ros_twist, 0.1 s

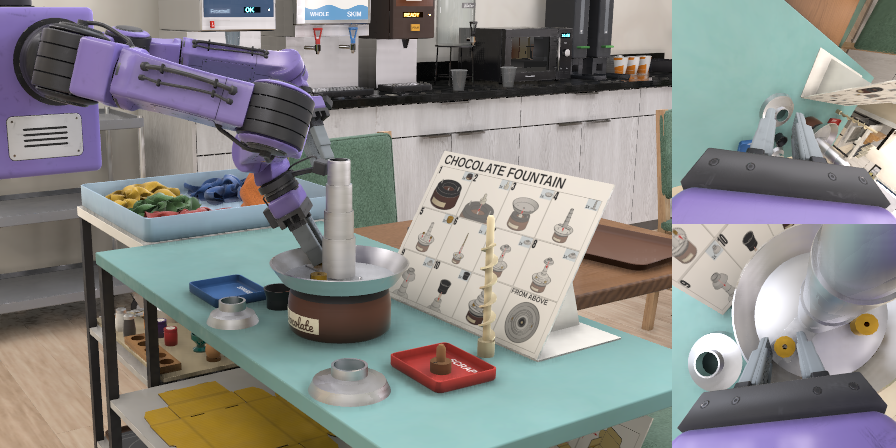R 496 -193 117, 40 -31 -86, -62 -79 0, 36. L 684 111 229, 9 -53 -84, 15 -83 54, 26. Base. Camera -310 -1543 537, 51 83 -23, 85 -53 0

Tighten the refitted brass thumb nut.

right_twist: {linear: {x: 0.004, y: 0.005, z: 0.000}, angular: {x: 0.00, y: 0.00, z: -1.11}}
right_gripper: {position: 0.017}
left_twist: {linear: {x: 0.000, y: 0.000, z: 0.000}, angular: {x: 0.00, y: 0.00, z: 0.00}}
left_gripper: {position: 0.026}
cmd_vel: {linear: {x: 0.000, y: 0.000}, angular: {z: 0.00}}
